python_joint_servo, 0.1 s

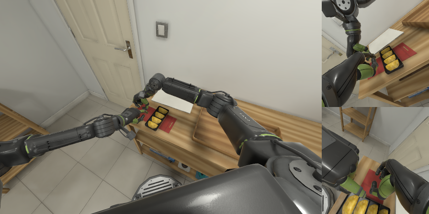R joints 64 23 -69 82 71 -63 9, 528 -3 85, -20 7 -98, 68 73 -9, 10, tips 17 29 106, 18 65 108, 6 43 74, -10 40 66, -21 39 60. L joints 67 42 -93 120 23 -45 59, 441 20 83, 18 -20 -96, -72 64 -27, 0, tips 32 -78 94, 28 -110 122, 5 -40 64, -10 -38 59, -22 -38 54. Torso joints 448. Base. Head -14 50. Camera 99 -18 593, 62 -16 -77, -24 -97 0
right.servo_j([1.112, 0.398, -1.196, 1.424, 1.235, -1.099, 0.151])
right.gripper.move(0.010)
right.move_thumb(0.017, 0.029, 0.106)
right.move_index(0.018, 0.065, 0.108)
right.move_middle(0.006, 0.043, 0.074)
right.move_ring(-0.010, 0.040, 0.066)
right.move_little(-0.021, 0.039, 0.060)
left.servo_j([1.163, 0.739, -1.620, 2.096, 0.404, -0.782, 1.033])
left.gripper.move(0.000)
left.move_thumb(0.032, -0.078, 0.094)
left.move_index(0.028, -0.110, 0.122)
left.move_middle(0.005, -0.040, 0.064)
left.move_ring(-0.010, -0.038, 0.059)
left.move_little(-0.022, -0.038, 0.054)
torso.move(0.448)
base.move(0.000, 0.000, 0.000)
head.move(-0.243, 0.872)

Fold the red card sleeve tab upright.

right.servo_j([1.111, 0.398, -1.196, 1.423, 1.235, -1.097, 0.151])
right.gripper.move(0.009)
right.move_thumb(0.017, 0.030, 0.106)
right.move_index(0.017, 0.065, 0.107)
right.move_ring(-0.010, 0.040, 0.067)
right.move_little(-0.020, 0.039, 0.060)
left.servo_j([1.194, 0.715, -1.672, 2.094, 0.373, -0.772, 1.039])
left.move_middle(0.005, -0.040, 0.063)
left.move_ring(-0.010, -0.037, 0.059)
left.move_little(-0.022, -0.038, 0.055)
torso.move(0.449)
head.move(-0.241, 0.872)
